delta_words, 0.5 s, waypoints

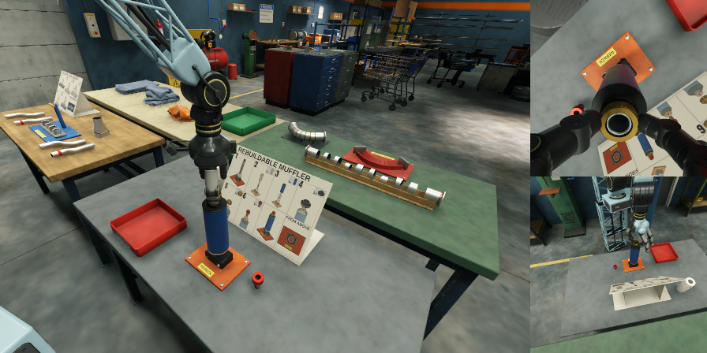R -125 411 546, 0 100 -1, -17 1 99, 34, tips 0 -29 175, 30 99 174, 0 28 177, -30 95 176. Base. Camera 702, 2 54 84, 100 -4 0

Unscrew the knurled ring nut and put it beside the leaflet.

R ccw 53 close 15t500527489i500496502m500461482r500500500 B500500500
